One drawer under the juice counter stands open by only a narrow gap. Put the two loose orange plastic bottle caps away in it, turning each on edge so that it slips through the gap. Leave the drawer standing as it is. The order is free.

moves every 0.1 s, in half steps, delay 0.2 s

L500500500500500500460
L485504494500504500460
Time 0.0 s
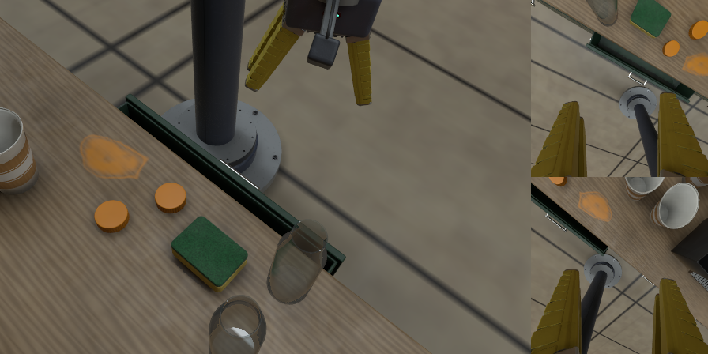C556 R431588393500600500400500508110e355512429 L524595351500600500400500508110e596550397

L461508485500510500460
L437516477500518500500
L420524470500524500460
L411532466498526501468e406536472
L406540464498526501500e399544477
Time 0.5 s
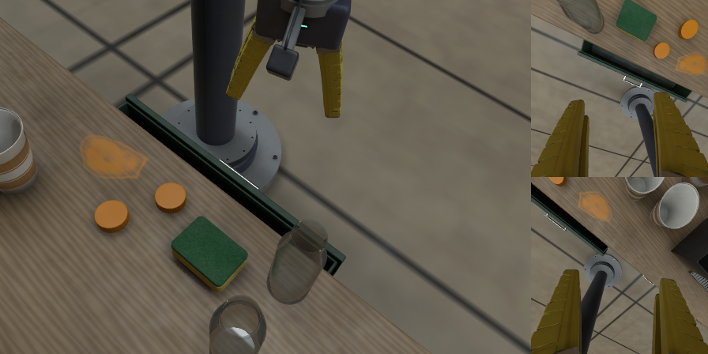C556 R431588393500600500400500508110e355512429 L514597348500600501402500517092e588552394

L408550465498526501500e398546485
L413558466497526499500e400548491
L420566468497528499500
L425576472498528501500
L437580477496526501500
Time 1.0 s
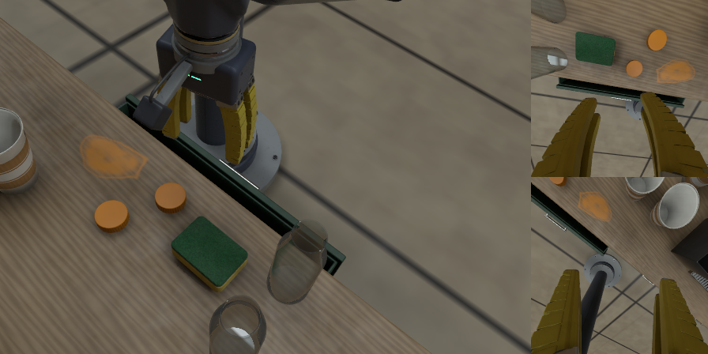C556 R431588393500600500400500508110e355512429 L490610338500600501409500541067e562562388

L449578481496526501500
L463570485496524501500
L475556489496520501500
L487534494496512499500
L497516497497506499500
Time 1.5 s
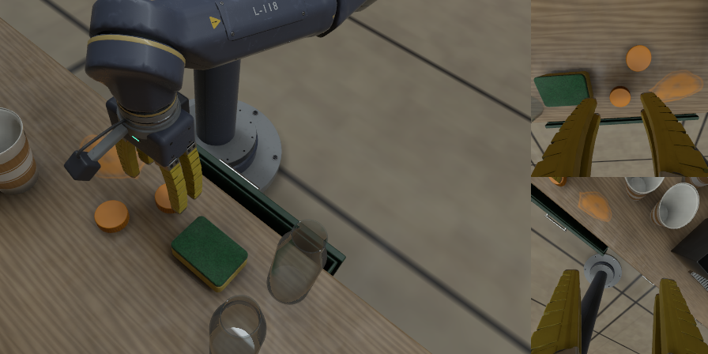C556 R431588393500600500400500508110e355512429 L476630333500600501421499561067e541574390

hold
hold
L501504502
L503522501
L506542500
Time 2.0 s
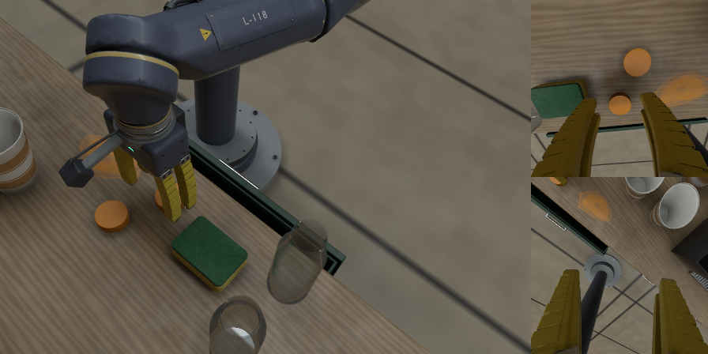C556 R431588393500600500400500508110e355512429 L475633332501600500423500564067e538576391

L504548501
L501540502
L500522500
hold
hold
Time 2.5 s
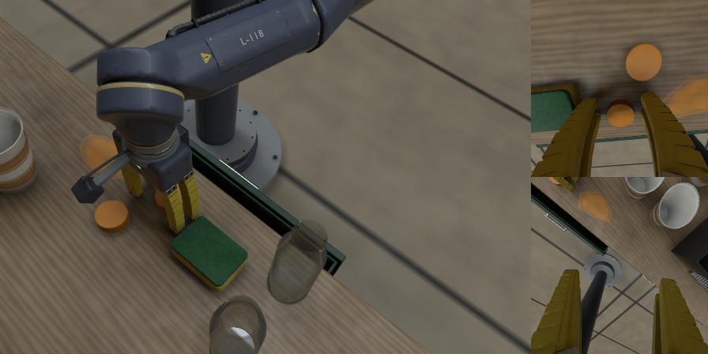C556 R431588393500600500400500508110e355512429 L476643333501600500423500564067e537580393

hold
L500500500500500500464
hold
hold
hold
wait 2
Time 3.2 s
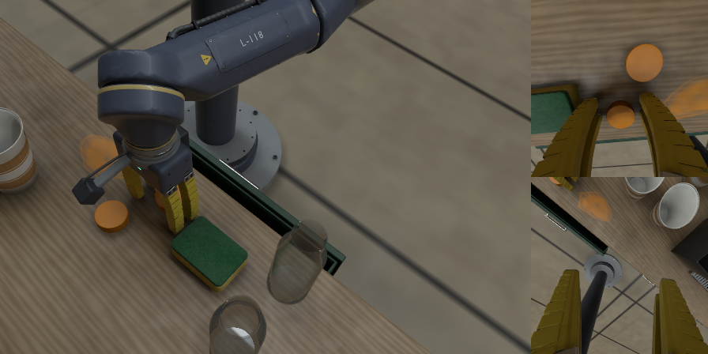C556 R431588393500600500400500508110e355512429 L476643333500600500423500564058e537580394

hold
hold
L500500500
L503490501495500504500
L505478503492500507500
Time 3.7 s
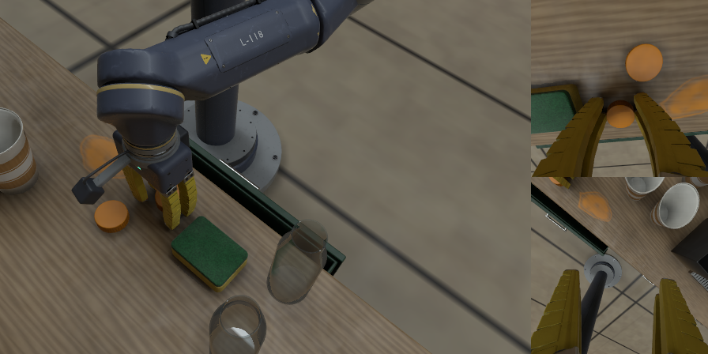C556 R431588393500600500400500508110e355512429 L476643333501600500423500564045e537580393

L510468505485500513500
L514462510481500519500
L520464516476498523500
L525466519472498524500
L528472522472500524500
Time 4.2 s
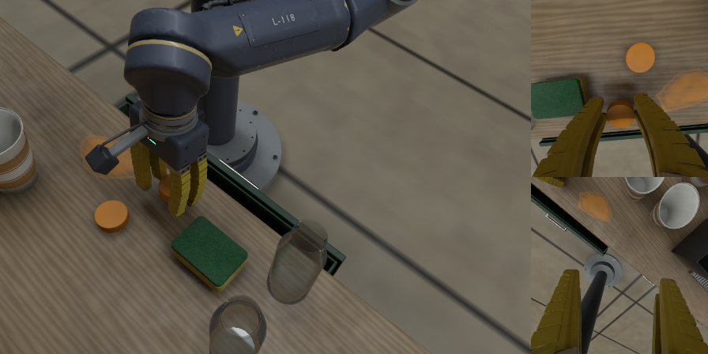C556 R431588393500600500400500508110e355512429 L479635334490599487423501564045e550583395

L533476523472500524500
L534482525471500527500
L534488527471500527500e585550566
L537494528470500525500e579552573
L536500526470500525500
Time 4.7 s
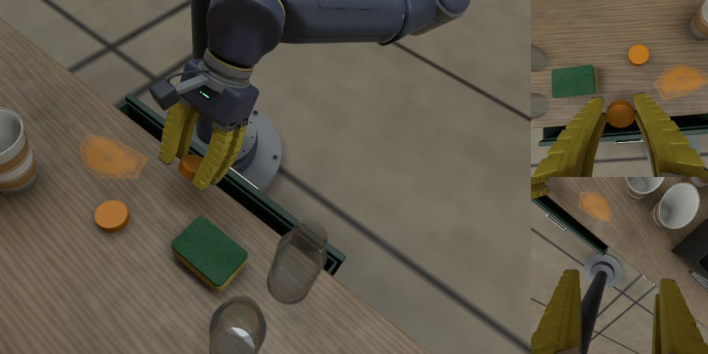C556 R431588393500600500400500508110e355512429 L487628340469587461422501563045e575592405

L535510524470500525500
L533520523470500525500
L527532518468500525500
L520540515468500525500
L514544510468500525500
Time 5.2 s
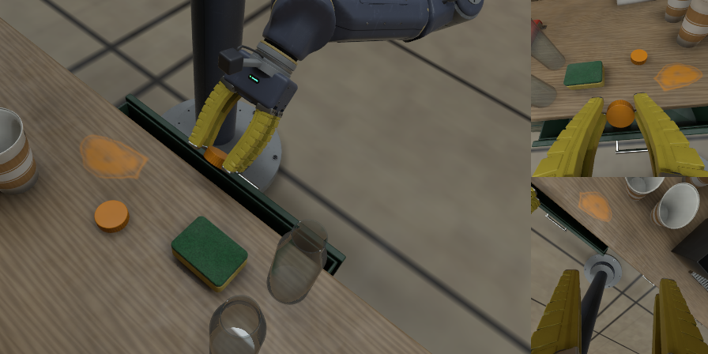C556 R431588393500600500400500508110e355512429 L496630347453565441422500563045e594604426

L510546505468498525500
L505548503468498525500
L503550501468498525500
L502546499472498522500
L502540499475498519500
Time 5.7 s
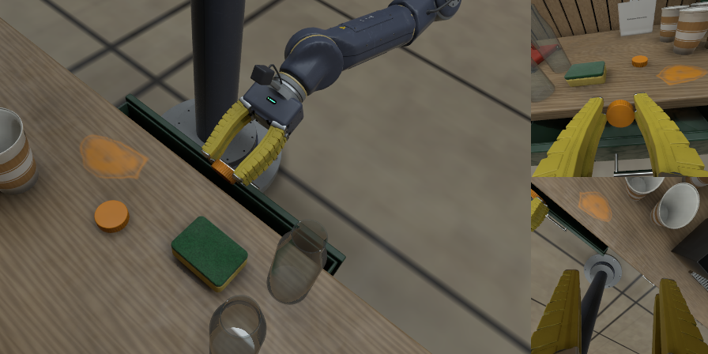C556 R431588393500600500400500508110e355512429 L499641349441534427422500563045e598618449

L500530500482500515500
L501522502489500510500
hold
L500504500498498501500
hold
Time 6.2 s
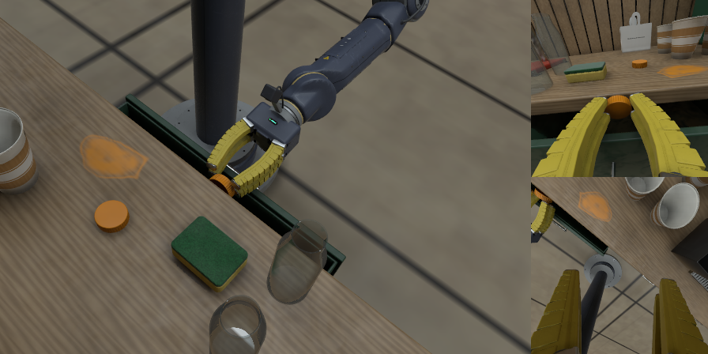C556 R431588393500600500400500508110e355512429 L499649349438513423422500563033e589629462

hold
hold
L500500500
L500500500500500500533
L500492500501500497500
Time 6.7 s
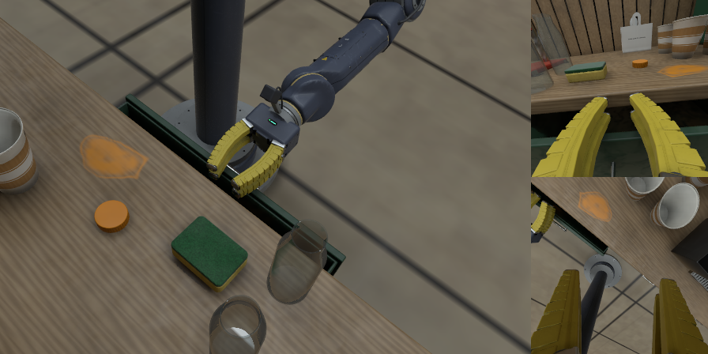C556 R431588393500600500400500508110e355512429 L499649349438512422422500562033e587629463

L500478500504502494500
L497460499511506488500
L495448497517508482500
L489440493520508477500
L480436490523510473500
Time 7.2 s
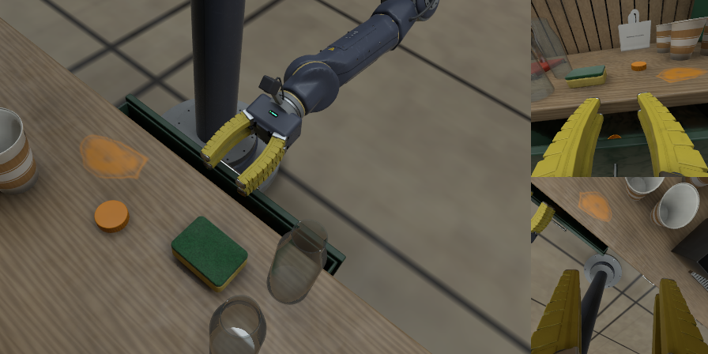C556 R431588393500600500400500508110e355512429 L499643349438520425423502564064e592626459

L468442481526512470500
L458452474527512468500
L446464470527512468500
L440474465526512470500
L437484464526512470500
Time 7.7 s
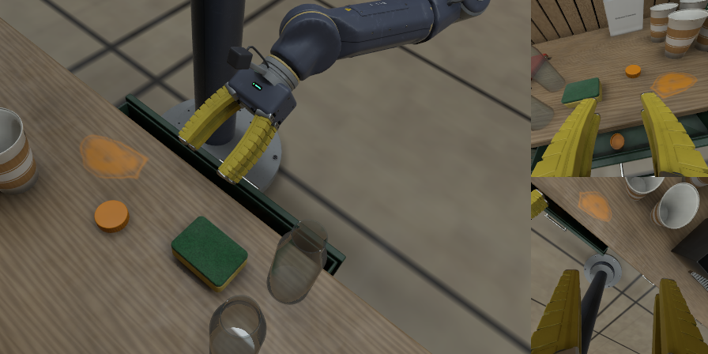C556 R431588393500600500400500508110e355512429 L491629345441551437430506571067e599605431

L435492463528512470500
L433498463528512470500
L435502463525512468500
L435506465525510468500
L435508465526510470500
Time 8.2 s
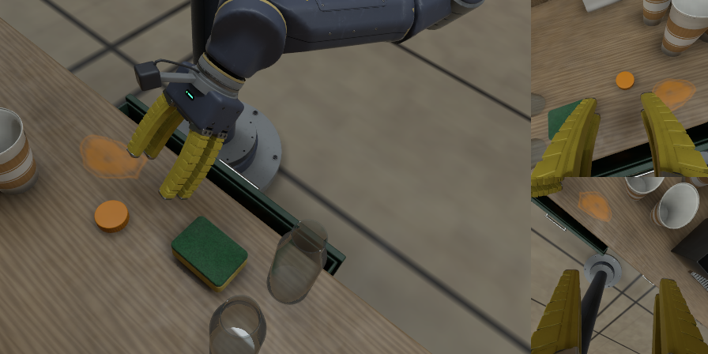C556 R431588393500600500400500508110e355512429 L474626335453578459440506580067e579587404

L443512468524510471500
L453514472524510471500
L464514480522510472500
L477514487518508477500
L490512495510504486500
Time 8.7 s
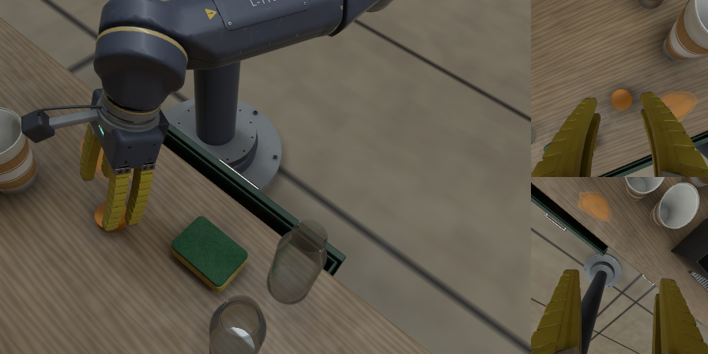C556 R431588393500600500400500508110e355512429 L459630326473595483450501586067e546573390

L497506499504500492500
hold
hold
L499504498
L497526499
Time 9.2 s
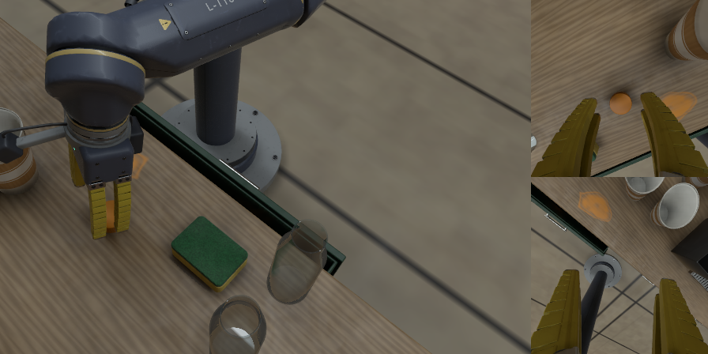C556 R431588393500600500400500508110e355512429 L456631325482598490452500588067e530568389

L495546497
L495550497
L497540497
L498522501
hold
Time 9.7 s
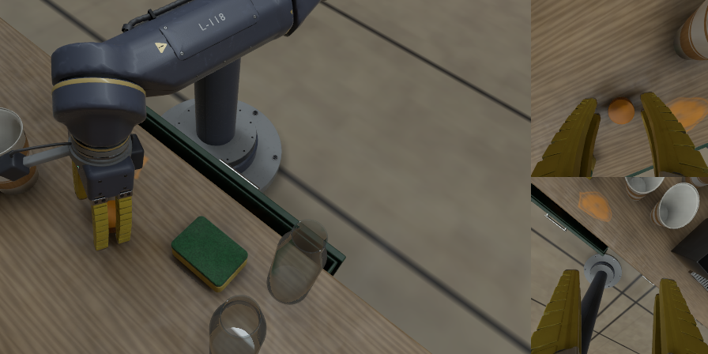C556 R431588393500600500400500508110e355512429 L456640324482598491452500588067e527571391

L500500500
hold
L500500500500500500464
hold
hold
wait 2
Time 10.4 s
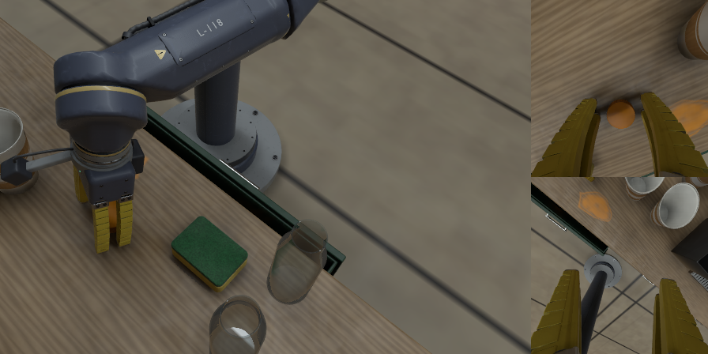C556 R431588393500600500400500508110e355512429 L455642324482598490452500588067e526572391

hold
hold
hold
L500500500
L503488501497500505500
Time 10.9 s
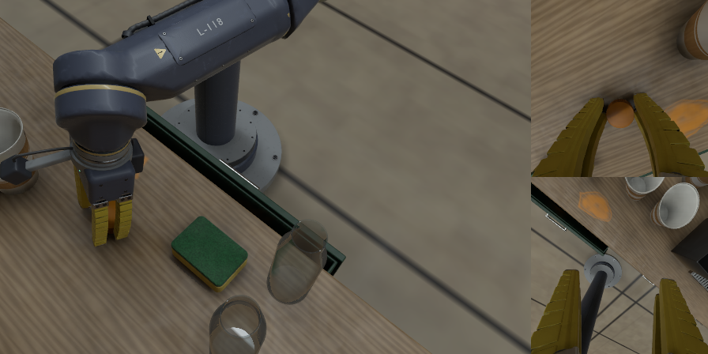C556 R431588393500600500400500508110e355512429 L455641324482598490452500588045e526572391

L508474506492498509500
L520464515488496515500
L529462524484494520500
L538466532481492525500
L541470535478492530500
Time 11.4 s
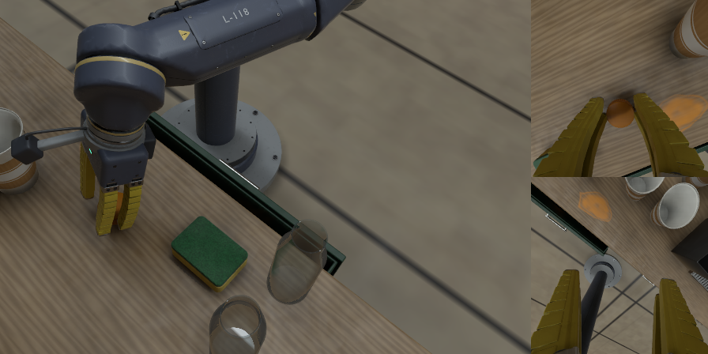C556 R431588393500600500400500508110e355512429 L458636327475595483450503586044e537574391

L542476537478494530500
L544480538478492530500
L546484537476492529500
L547488539476492529500
L547492539477492531500
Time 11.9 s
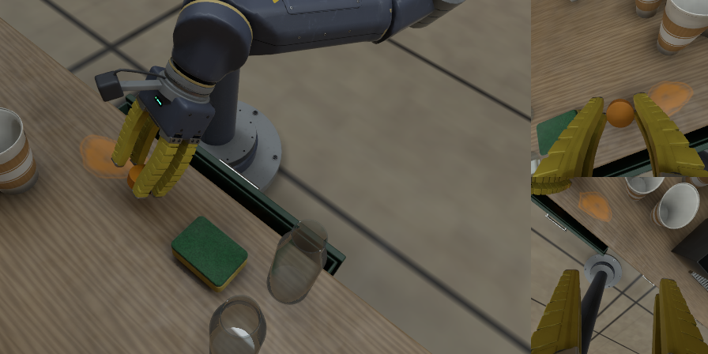C556 R431588393500600500400500508110e355512429 L469628336455581462442506581044e569583398

L547496539477492531500
L548502537476492529500
L546508537474490530500
L546516535474490530500
L543524534474492530500
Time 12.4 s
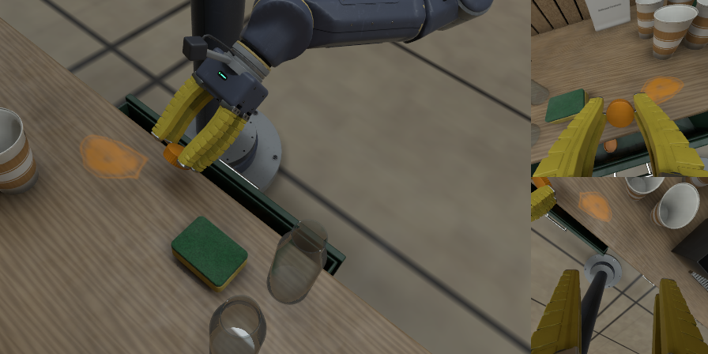C556 R431588393500600500400500508110e355512429 L482627347441556443434507575044e592597418

L537536528474492530500
L528548522474490530500
L520558515474490530500
L513562508476490529500
L508558504477490527500
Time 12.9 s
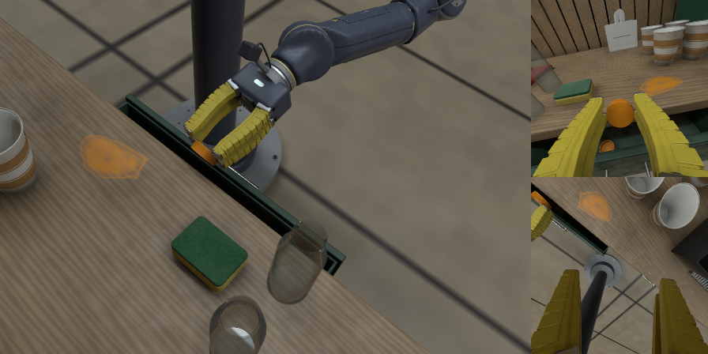C556 R431588393500600500400500508110e355512429 L491635354434525429427505569044e599616447

L503552503480490523500
L503540501485492518500
L501528502491494511500
L500516500
hold
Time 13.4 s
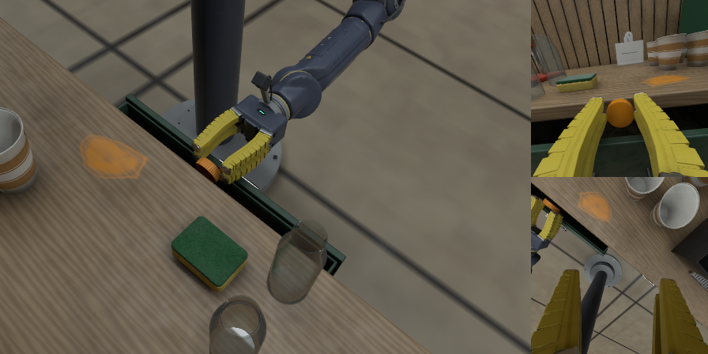C556 R431588393500600500400500508110e355512429 L493647355437498423423501563044e580634470

hold
hold
L500500500500500500522
hold
hold
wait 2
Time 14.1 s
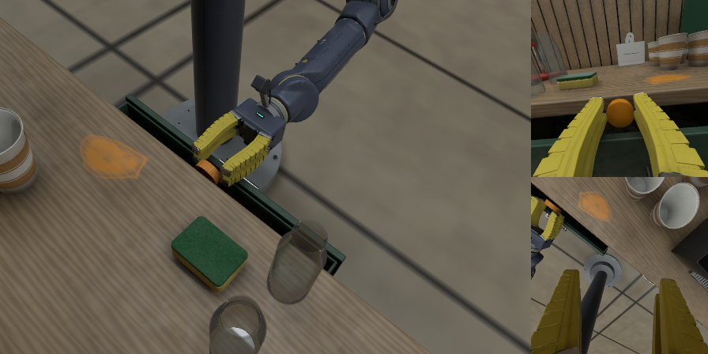C556 R431588393500600500400500508110e355512429 L493648355437497422422500563046e577636472

hold
L500498500
L501484504
L504468507
L508450512
